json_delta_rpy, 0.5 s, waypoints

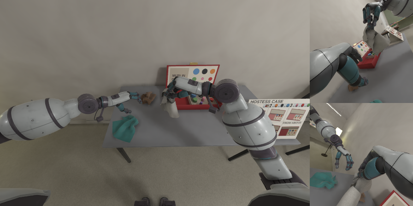R 527 -73 355, 29 53 -80, 37 71 61, 0, tips 21 49 154, 26 68 156, 9 56 79. L 553 131 231, 24 -45 -86, -51 70 -51, 70, tips 21 -13 153, 30 -103 154, 6 -103 154. Base. Head 0 48. Camera 127 0 732, 67 0 -74, 0 -100 0

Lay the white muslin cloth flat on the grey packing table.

{"right": {"position": {"x": 0.1, "y": -0.1, "z": 0.0}, "thumb": {"thumb_x": 2.8, "thumb_y": 29.4, "thumb_z": -12.0}, "index": {"index_x": 3.8, "index_y": -29.8, "index_z": -12.8}, "middle": {"middle_x": 0.0, "middle_y": -0.3, "middle_z": 0.2}}, "left": {"position": {"x": 14.6, "y": -37.3, "z": 21.6}, "rotation": {"roll": -13.1, "pitch": -12.4, "yaw": -10.0}, "thumb": {"thumb_x": 0.1, "thumb_y": 0.2, "thumb_z": 0.0}, "index": {"index_x": 0.0, "index_y": -0.2, "index_z": 0.0}, "middle": {"middle_x": 0.0, "middle_y": -0.2, "middle_z": 0.0}}, "base": {"forward": 0.1, "left": -0.2, "turn_left": 0.0}, "head": {"pan": 0.1, "tilt": 0.0}}
